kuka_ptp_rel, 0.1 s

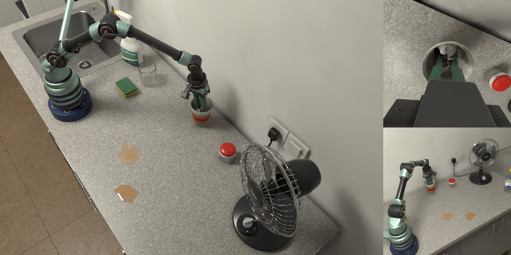R joints 1 51 67 55 -61, 564 -6 89, 13 0 -99, 86 -50 11, 18. Camera 633 -862 1081, -7 60 -79, 99 14 1

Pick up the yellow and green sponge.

PTP_REL {A1 0.01, A2 -2.90, A3 1.89, A4 -0.45, A5 0.03}
